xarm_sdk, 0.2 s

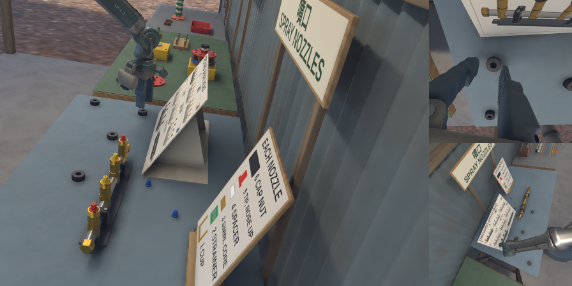R 719 205 869, 0 0 -100, -54 -84 0, 42. Base. Camera 580 -1077 1460, 29 83 -48, 96 -24 16
arm.set_servo_cartesian([719.5, 204.9, 869.1, 179.9, 0.1, -33.0])
arm.set_gripper_position(395)
base.move(0.0, 0.0, 0.0)

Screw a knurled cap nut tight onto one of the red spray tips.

arm.set_servo_cartesian([719.7, 203.0, 869.4, 179.9, 0.1, -33.0])
base.move(-0.2, 0.0, 0.0)
